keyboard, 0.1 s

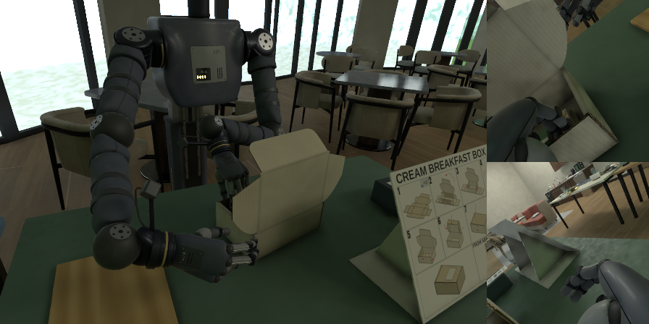R 3 395 462, 54 36 76, 81 0 -58, 48, tips 15 15 124, 24 78 125, 6 78 125, -10 40 66, -21 39 59. L -22 468 706, 10 98 -14, -54 17 82, 34, tips 15 -22 124, 24 -71 125, 6 -72 125, -10 -40 66, -21 -39 60. Base. Camera 1311, 1 44 90, 100 -3 0

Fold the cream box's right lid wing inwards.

R> x1 L> x8 thumb 0 -1 0
